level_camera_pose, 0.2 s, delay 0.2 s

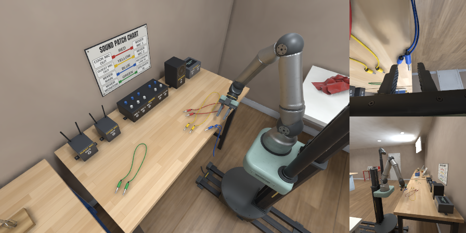R 293 817 740, -44 71 -56, 78 0 -62, 34. Base. Camera 878, 1 74 67, 100 -1 0
R573704435456571444578500438034 B500500500

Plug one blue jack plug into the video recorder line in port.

R569711430456570443579500439027
